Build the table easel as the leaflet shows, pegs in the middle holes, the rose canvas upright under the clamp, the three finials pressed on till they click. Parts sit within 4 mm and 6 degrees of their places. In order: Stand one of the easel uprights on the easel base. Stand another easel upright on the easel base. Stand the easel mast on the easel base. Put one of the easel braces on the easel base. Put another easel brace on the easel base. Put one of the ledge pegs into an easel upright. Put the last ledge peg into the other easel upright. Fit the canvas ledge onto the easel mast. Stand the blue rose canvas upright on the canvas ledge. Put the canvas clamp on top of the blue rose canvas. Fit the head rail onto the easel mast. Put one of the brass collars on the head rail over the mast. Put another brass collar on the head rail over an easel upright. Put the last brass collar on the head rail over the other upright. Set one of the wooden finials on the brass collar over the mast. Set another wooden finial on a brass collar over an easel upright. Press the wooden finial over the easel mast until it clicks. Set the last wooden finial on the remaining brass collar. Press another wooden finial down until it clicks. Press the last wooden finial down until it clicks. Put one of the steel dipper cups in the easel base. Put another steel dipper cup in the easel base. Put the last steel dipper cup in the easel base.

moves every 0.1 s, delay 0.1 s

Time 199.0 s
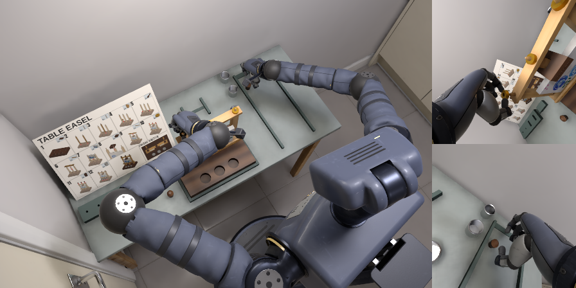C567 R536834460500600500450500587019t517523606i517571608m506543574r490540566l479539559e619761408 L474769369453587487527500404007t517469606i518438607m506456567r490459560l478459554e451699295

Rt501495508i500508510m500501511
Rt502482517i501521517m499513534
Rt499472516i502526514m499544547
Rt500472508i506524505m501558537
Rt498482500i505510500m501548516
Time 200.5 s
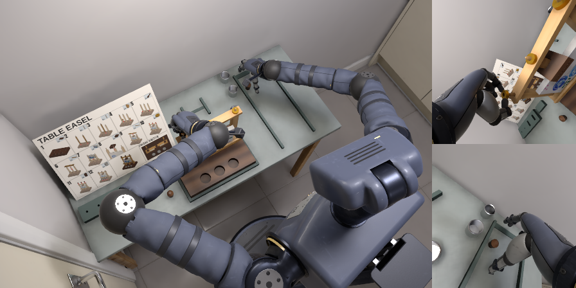C567 R536834460500600500450500587096t515488623i524605624m506606625r490540566l479539559e619761408 L474769369455588486528499404007t517469606i518438607m506456567r490459560l478459554e451700295

L500507500
L500507499
L501509500
L501509500
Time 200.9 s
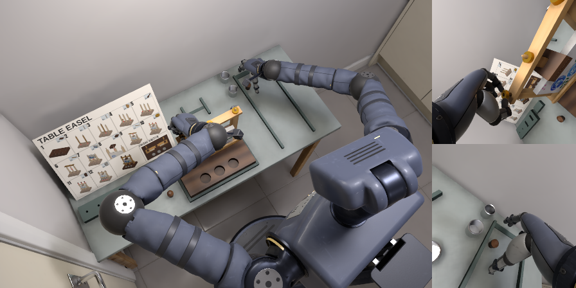C567 R536834460500600500450500587096t515488623i524605624m506606625r490540566l479539559e619761408 L473773369455588486528499404007t517469606i518438607m506456567r490459560l478459554e451702295

L500505500
hold
hold
Rt500504501i500493501m500496500 L500500499t500499500i501502499m500500501r500500501
Rt500511501i500483501m500488500 Lt500499500i500501500r500500501
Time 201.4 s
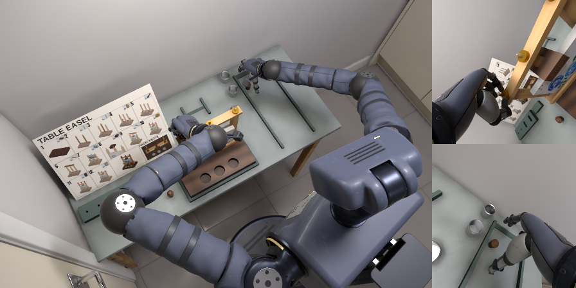C567 R536834460500600500450500587096t515488623i524605624m506606625r490540566l479539559e619761408 L474775369455588486528499404007t517469606i518438607m506456567r490459560l478459554e451703296

Rt500512501m500488500 Lt500501500i500499500m500500499r500500499
Rt500513500i500487500m500488500 Lt500502500i499498500m500500499r500500499
Rt500512500i500487500m500488500 Lt500504500i500497500
Rt500513500i500487500m500488500 Lt500505501i500496500
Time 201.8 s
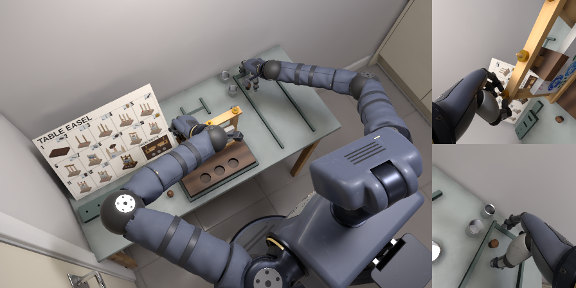C567 R536834460500600500450500587078t515499624i524589625m506595625r490540566l479539559e619761408 L474775369455588486528499404009t517470607i518437608m506456567r490459560l478459554e451703295

Rt500513500i500489500m500488500 Lt499505500i499494500m500501503r500500502l500500502
Rt500511500i500495500m500488500 Lt500504499i499494500m500501505r500502503
Rt500501500i500499500m500499500 Lt500502499m500500506r500502503
Rt500505499i500496499m500498499r500501498l500500498 Li500499500r500501503l500500502
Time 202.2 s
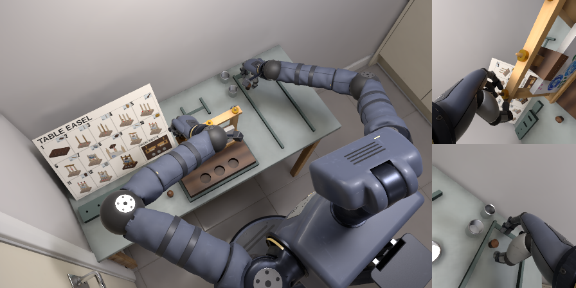C567 R536834460500600500450500587045t515516624i524574625m506578625r490540566l479539559e619761408 L474775369455588486528499404018t516476607i517430607m506457570r490459561l478459555e451703295

Rt500499500i500501500m501500500r500501500l500499500
Rt500504500i500499500m500496500l500499500 Li500501500m500500501r500500502l500500502
Ri500501501m500498501r500500501l500500501 Lr500499502l501501502
Ri500499500m500499500
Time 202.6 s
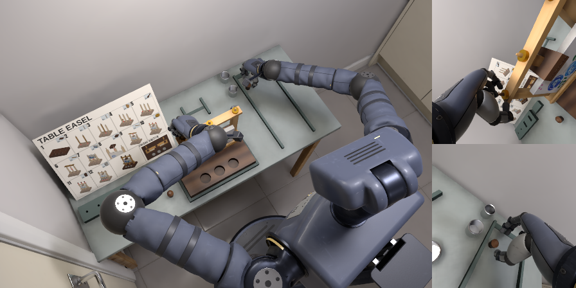C567 R536834460500600500450500587042t515518624i524573625m506576625r490541565l479539559e619761408 L474775369455588486528499404019t517477606i517429607m506456573r490460564l478459558e451703295

Rt500507499i500496500m500497499r500500498l500501498 Ll501501501
Rt499500500i500501500m500498500r500500501l500500501
Rt500499500i500501500m500499500r500500501l500500501
hold
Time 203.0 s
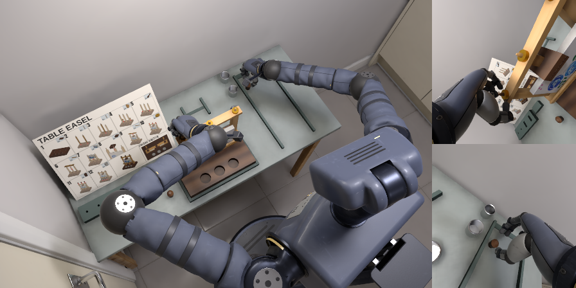C567 R536834460500600500450500587034t515524624i524571625m506573625r490540565l479539558e619761408 L474775369455588486528499404019t517477606i517430607m506456574r491460566l479461559e451703295

hold
Rt500499500
L500498500
L500490500
L499481499
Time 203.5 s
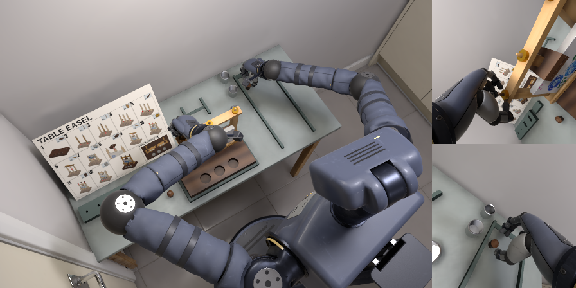C567 R536834460500600500450500587038t515521624i524573625m506573625r490540566l478539560e619761408 L474775369455588486528499404019t517477606i517430607m506456574r491460566l479461559e451703295

L495481496501498499500
L490488491503495498500e496493485
L482507484505491496500e491505479
L476527478506488493500e487520474
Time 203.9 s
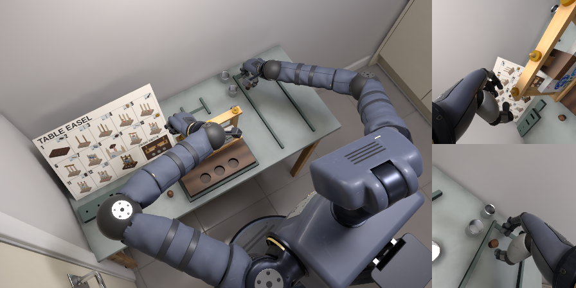C567 R536834460500600500450500587038t515520624i524573625m506573625r490540566l478539560e619761408 L471768367457589487531501405019t517477606i517430607m506456574r491460566l479461559e450700291

L476540477507486492500e486528473
L479544478508485492500e490531477
L484547480507485491500e492532479
L488548482507486491500e494532481
